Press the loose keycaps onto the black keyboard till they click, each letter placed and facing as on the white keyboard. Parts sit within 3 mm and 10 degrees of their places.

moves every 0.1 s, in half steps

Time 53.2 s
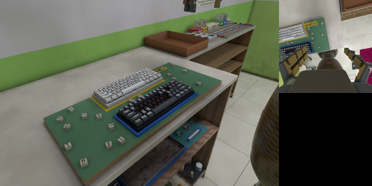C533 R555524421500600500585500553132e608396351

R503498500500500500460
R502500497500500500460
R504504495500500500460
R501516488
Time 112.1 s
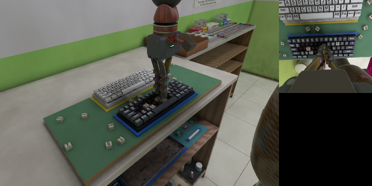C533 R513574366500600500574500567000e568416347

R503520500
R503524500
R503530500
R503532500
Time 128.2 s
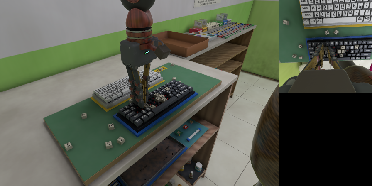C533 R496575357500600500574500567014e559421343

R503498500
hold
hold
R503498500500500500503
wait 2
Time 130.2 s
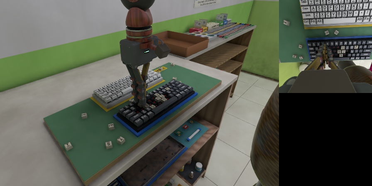C533 R497574357500600500574500567000e559421343

hold
R503508500
R503518500
R503522500
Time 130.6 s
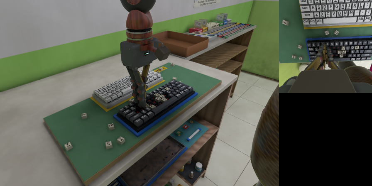C533 R497575357499600500574500567000e559422343

R503528500
R502532501
hold
hold
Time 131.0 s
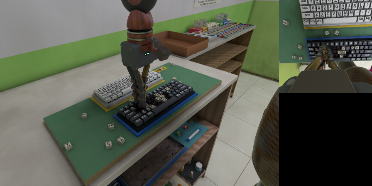C533 R497575357499600500574501567000e558422343

R503524500500500497516
R503512500
R503490500
R500466497
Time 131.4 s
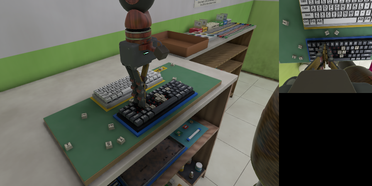C533 R496575357500600500574500567000e558422343

R490458490
R480466477499502502500
R457484461
R434494451500504500500
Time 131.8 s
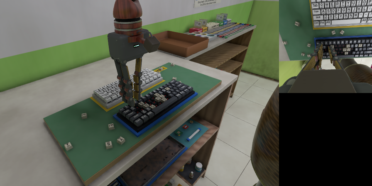C533 R488569351500600500575500566022e559420340

R422498441
R420498437500502500500
R420496437499502502500
R421496438499504502500
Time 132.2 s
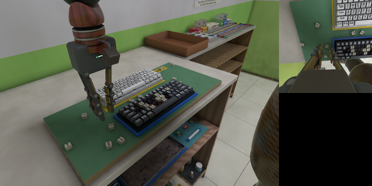C533 R472570339501600500576499565022e549427333

R418494439500504503500
R421496438
R432504447499502502500
R446514458
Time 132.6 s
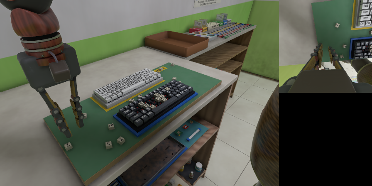C533 R453571325501600500578499563022e539436327

R468528475499502502500
R486538489
R498534496
R501522498
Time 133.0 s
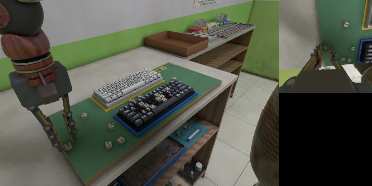C533 R450578323501600500578499562022e534443325

R503512500
R504508498
R503504500
R503502500
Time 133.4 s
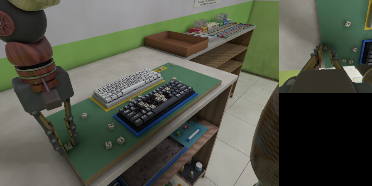C533 R450581322500600500578500562022e533445325

R503500500
R503498500
hold
hold
R503496500500500500491
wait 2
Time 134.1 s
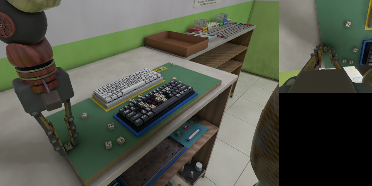C533 R450581323501600500578500562022e533445325

hold
hold
hold
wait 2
R508488503
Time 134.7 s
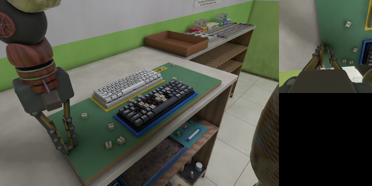C533 R450581323501600500578500562014e533445325

R515476510
R531454522
R551440535500498503500
R570448550
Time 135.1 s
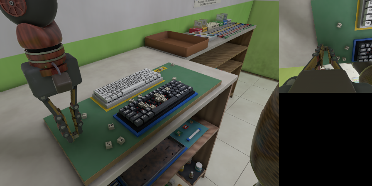C533 R456573327499600500578501563014e539436328

R583468560501498498500
R586486562500498497500
R584496561500496497500
R586498562
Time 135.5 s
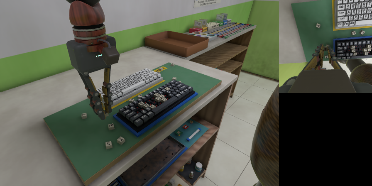C533 R474569341499600499577501564014e550426334

R588496563501498498500
R588496563501498498500
R586496562501498498500
R578498556501498498500
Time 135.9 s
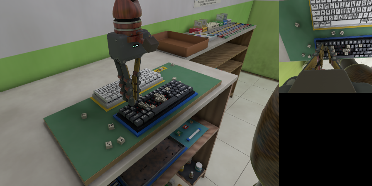C533 R492569355500600499576501565014e560419341

R566500549501496498500
R547506534
R528512519
R512514507
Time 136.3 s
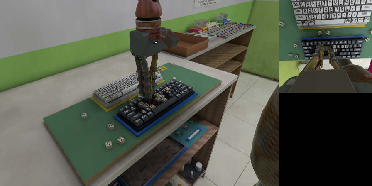C533 R502571362500600499575501567014e565418345

R504512501
R501508498
R504506498
R504506498
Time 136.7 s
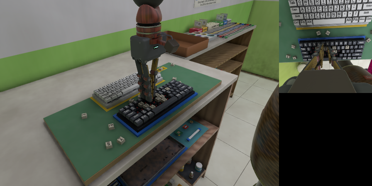C533 R503574363500600500574500567014e563419346

R503504500
hold
R503498500
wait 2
R503498500500500500503
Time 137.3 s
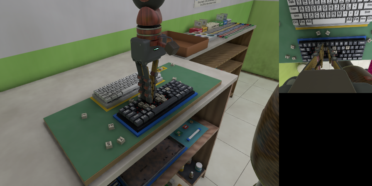C533 R503575363500600500574500567014e563420346

hold
hold
hold
hold
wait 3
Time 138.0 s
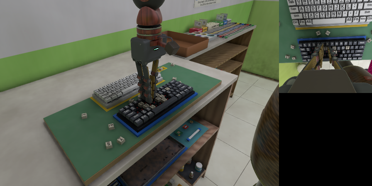C533 R503575363500600500574500567017e563420346

R503494500500500500483
R503492500
hold
hold
